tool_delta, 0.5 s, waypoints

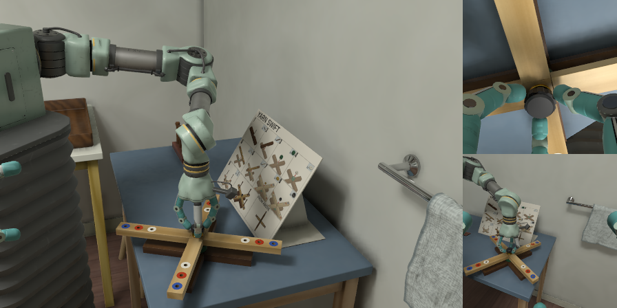R -324 309 558, 79 7 61, 54 39 -74, 142, tips 0 -82 147, 71 41 147, -71 41 147. L -70 611 907, 0 100 0, 12 0 -99, 34, tips 0 24 147, 22 -13 146, -21 -12 147. Base. Camera 1477, 1 42 91, 100 -2 0

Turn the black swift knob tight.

R500500500 L500500503500500500478t500476489i472517484m528517483 B500500500
